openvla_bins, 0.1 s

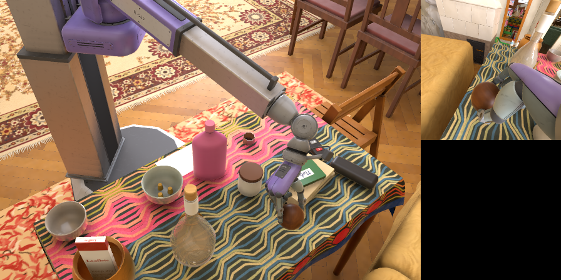R 210 193 998, 25 90 36, -84 39 -38, 32, tips 15 9 122, 15 81 123, 7 32 70, -8 28 64, -17 31 56. Camera 959, 1 -69 -72

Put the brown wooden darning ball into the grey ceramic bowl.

124 125 126 129 131 130 47 128 128 128 128 128 128 128 128 128 128 128 128 128 128 128
